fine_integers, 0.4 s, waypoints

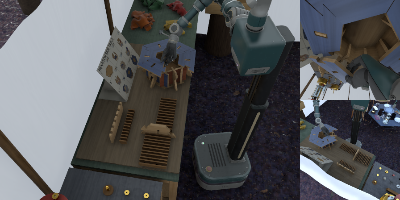R 431 -283 1002, 58 81 -7, -16 4 -99, 7, tips 15 35 124, 24 57 125, 6 57 125, -10 43 56, -22 42 50. Base. Camera 570 966 2191, -3 -63 -78, -100 9 -4
43108,-28302,100222,-15278,6195,-3528,695,1465,3512,12428,2414,5697,12516,557,5717,12475,-985,4280,5597,-2194,4188,5042,0,0,0

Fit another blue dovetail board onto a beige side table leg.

43113,-28353,99662,-15379,5941,-2972,0,1453,5239,11821,2176,4856,12237,536,5089,12191,-1001,4260,5590,-2142,4147,5056,-4,-4,4
